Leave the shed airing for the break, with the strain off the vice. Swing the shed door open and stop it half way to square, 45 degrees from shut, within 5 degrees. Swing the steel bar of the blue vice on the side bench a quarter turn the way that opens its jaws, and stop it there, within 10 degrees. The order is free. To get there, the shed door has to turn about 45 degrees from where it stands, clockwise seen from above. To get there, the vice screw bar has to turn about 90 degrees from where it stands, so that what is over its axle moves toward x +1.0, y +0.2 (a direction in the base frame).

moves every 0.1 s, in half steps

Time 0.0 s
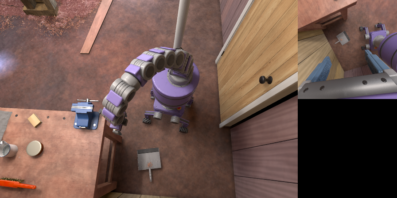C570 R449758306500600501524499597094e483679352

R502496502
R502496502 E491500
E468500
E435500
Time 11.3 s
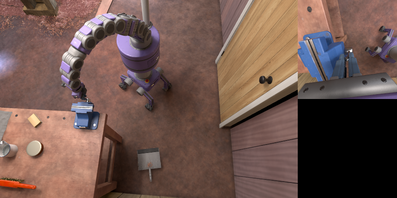C570 R375795361498600491504509600012e406700409

R523496501
R515496501
hold
hold
R502496501500500500500
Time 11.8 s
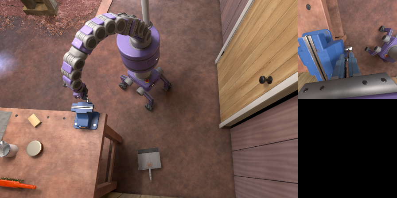C570 R377795361498600492505508600012e408699409

hold
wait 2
R502498501500500500500
hold
hold
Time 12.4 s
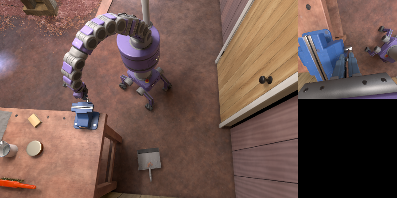C570 R377795361497600492504508600012e408700408

hold
R500498500500500500516
hold
hold
hold
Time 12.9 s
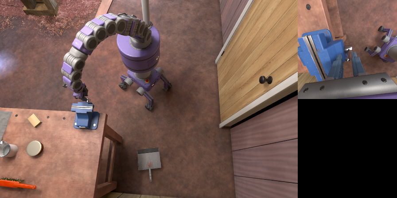C570 R377795361497600493504507600026e408700408

hold
R501496503
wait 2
R501496503498500499522
R503488503497500497500
R509478505496502494500
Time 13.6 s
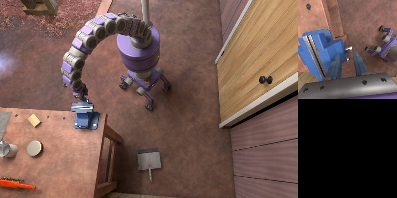C570 R377795361498600492505508600039e407699409

R520466504496504494500
R533460502497508495532
R556464497501514492500
R578472492501518490500
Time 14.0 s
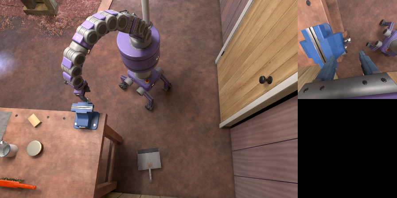C570 R384788361503599490512510599068e411694412

R595476491502522488500
R606480493501524485500
R607484493501526485500
R611488494500526487500
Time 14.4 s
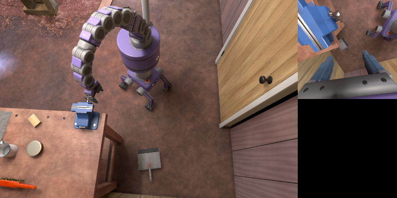C570 R406784359510599490530507595080e422689412

R612488492500526487500
R613490497498526487500
R609492500498526487500
R605490501497524489500e561484505
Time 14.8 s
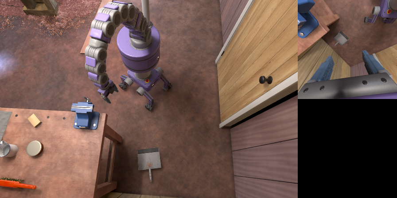C570 R430782358515598486549505587080e434684414

R606492503497524489500
R608492506496526488500
R609494508496526488500
R611492509496526488500
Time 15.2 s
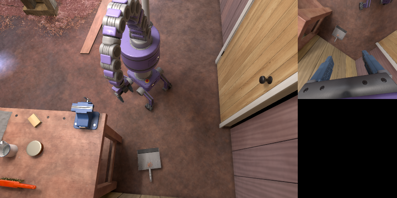C570 R453781359519596480565503576080e449681417

R612492511496526488500
R609492513494524485500
R609490515494522485500
R606492516494522485500
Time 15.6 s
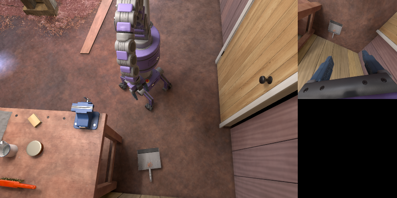C570 R475780361523594473577499564080e463679422

R607490514494520485500
R605492520494518485500
R604490517494518485500
R606490518495518484500
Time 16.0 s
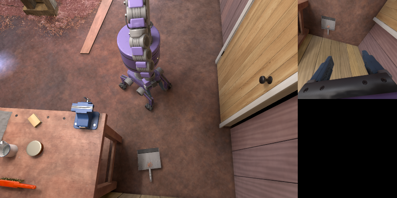C570 R501779364528589465586493550080e476678428

R606492516493518483500
R603494519492518485500
R604492517490518484500
R604492517491518482500
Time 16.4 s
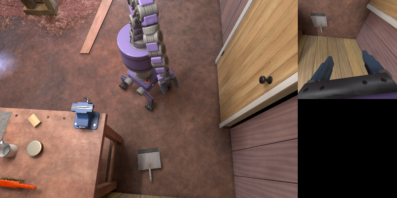C570 R524778367532584456591486538080e489679433

R603494519491520482500
R606494518489522482500
R606494518490522480500
R603494519490520480500
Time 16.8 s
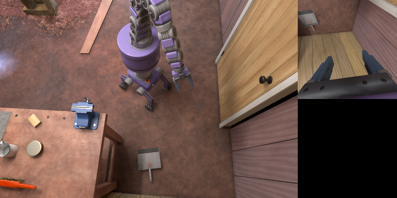C570 R547777371534576445594475524080e504682438

R604492522490520480500e563520512
R606492522490522478500e563522508
R603496521490522478500
R604494522492518479500
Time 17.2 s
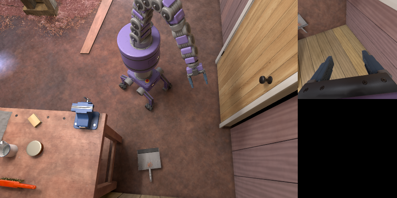C570 R570777375535567434592462511080e519687441

R606492522495516477500
R604496524495516475500
R604498524498514474500
R608496523499514472500
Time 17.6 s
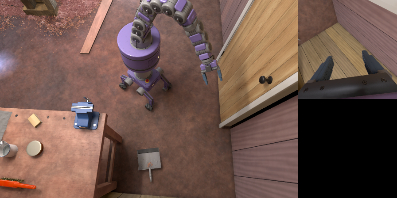C570 R593776380537559428585447501080e534693444

R606498522500512473500
R609496521501510471500
R607498520504508470500
R608496517504508468500
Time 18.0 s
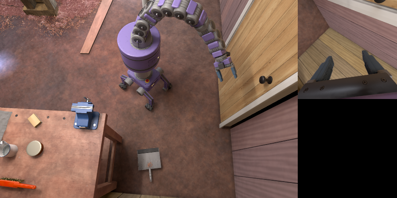C570 R617777385542552426572431492080e549701447

R607496514504506468500
R607494514505506466500
R603496513504504463500
R601496514504504463500
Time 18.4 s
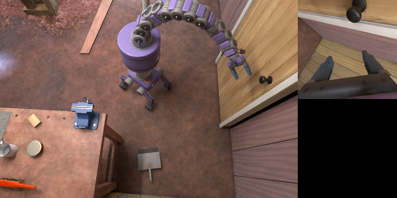C570 R640777389549544425552416485080e564711452

R597498517506502464500
R592494520506502462500
R580500520505500466500
R570498519504500470500
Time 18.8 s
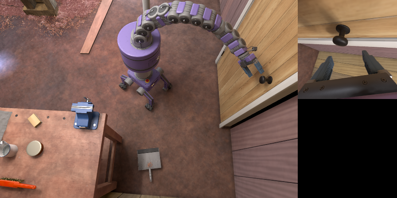C570 R659777393556535425531407480080e575724457

R546498513503498478500
R527496509502498486500
hold
R501496498499500497500
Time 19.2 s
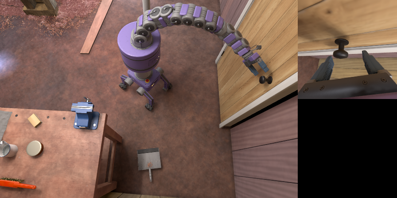C570 R668778396561529426518404477080e579729460

R497494497
hold
hold
hold
R494496498
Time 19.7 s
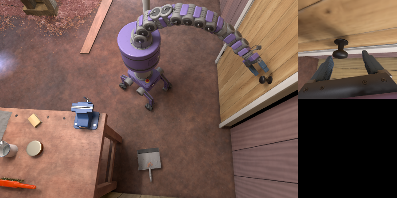C570 R668778396561528426518404478080e580730460

R493496496
hold
R496496499
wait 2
R499506496500500500496
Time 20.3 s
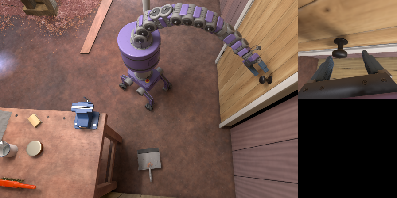C570 R668778395561528426518404478080e579729459

R504516489502500501500
R511530478
R518536470501498503494
R524540464
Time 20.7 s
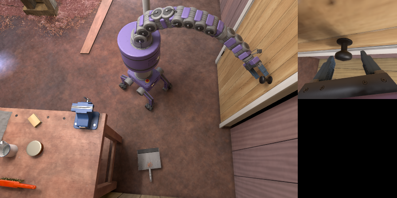C570 R671784391561530427519405477070e582737457

R528528459
R523518468
R513508479
R505500491
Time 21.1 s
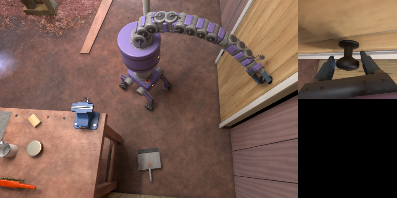C570 R676789384561531427520405476070e586747452

hold
hold
R494498498500500500468
hold
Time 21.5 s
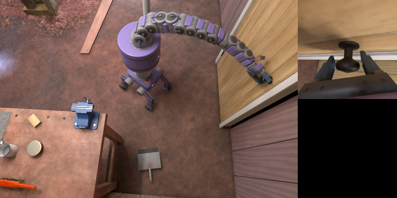C570 R677790384561530427520405477066e587748452

hold
hold
hold
hold
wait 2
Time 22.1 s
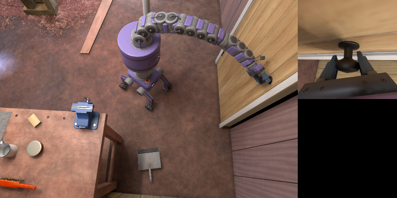C570 R677790383561530427520405477053e587748452

hold
R491498501
R489498503502502501500
R482498503
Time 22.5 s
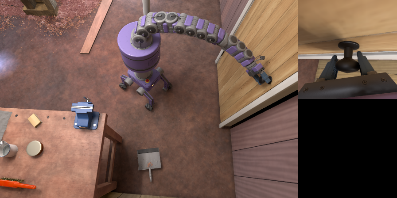C570 R677790383561530426520405477053e586747452

R478498503503502499500
R469498505503504499500
R463498505503506499500
R454498506503508499500
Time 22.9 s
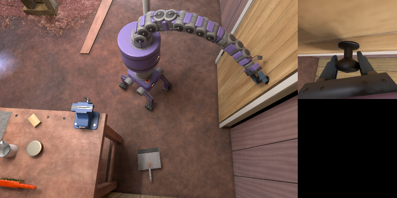C570 R671789384559530425519405477053e584743454

R447498508504508499500
R437498511504510501500
R429498512504512501500
R421498516504514501500
